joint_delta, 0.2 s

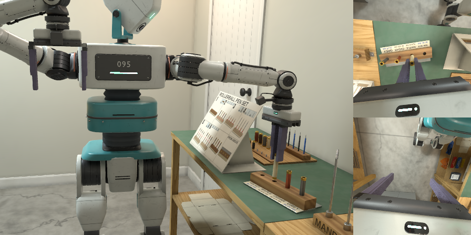R joints 126 49 -90 113 -57 105 -112, 350 -200 351, 0 0 -100, 0 100 0, 128. L joints 94 -11 96 94 -94 -84 24, 417 496 125, 0 0 -100, -96 -28 0, 15. Torso joints 388. Base. Camera 1437 -66 486, -96 20 -21, 20 98 3

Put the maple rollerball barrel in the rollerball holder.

L484501511499517513498485 B500500500
